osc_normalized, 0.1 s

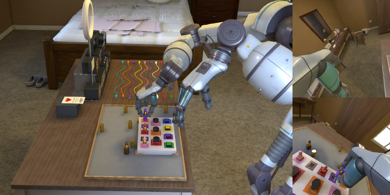R 675 -311 102, 1 0 -100, 91 -41 1, 4, tips 21 41 153, 24 75 154, 9 56 78. L 749 258 431, 0 0 -100, -94 -34 0, 119, tips 22 14 152, 30 -130 154, 6 -130 154. Camera 1245 1067 962, -34 -82 -46, -93 38 2

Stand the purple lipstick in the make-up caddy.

[0.006, 0.006, -0.041, 0.004, -0.004, -0.014, 1.00, 0.000, 0.000, 0.000, 0.000, 0.000, 0.000, 0.000, 0.000, 0.000, 0.000, 0.000, 0.000, 0.000, 0.000, 0.000, -1.00, 0.000, 0.000, 0.000, 0.000, 0.000, 0.000, 0.000, 0.000, 0.000]
